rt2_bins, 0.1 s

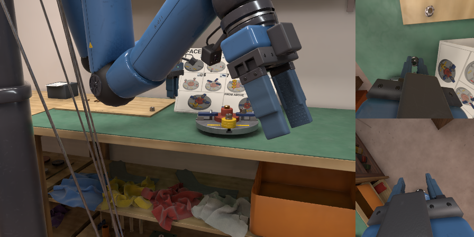R 195 -574 226, 14 -44 -89, -95 -31 0, 57. L 476 272 99, -1 0 -100, 90 45 -1, 18. Base. Camera -117 -852 337, 46 85 -26, 88 -48 -1

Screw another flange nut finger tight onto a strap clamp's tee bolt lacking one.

0 128 128 128 128 128 128 100 141 107 129 129 129 137 255 128 128 128
